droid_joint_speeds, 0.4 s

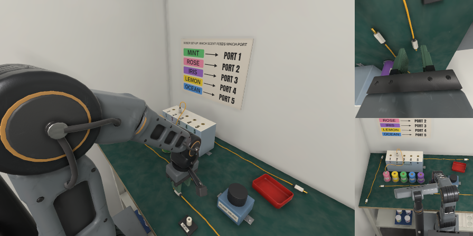R joints -14 -4 137 8 46 -83, 335 89 70, 0 10 -99, -100 -2 0, 32. Torso joints 430. Base. Camera 94 -205 530, 55 69 -47, 78 -63 -2

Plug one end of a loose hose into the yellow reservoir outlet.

[-0.04, 0.27, 0.09, 0.06, -0.36, -0.07, 0.66, 0.000, 0.000, 0.000, 0.000]
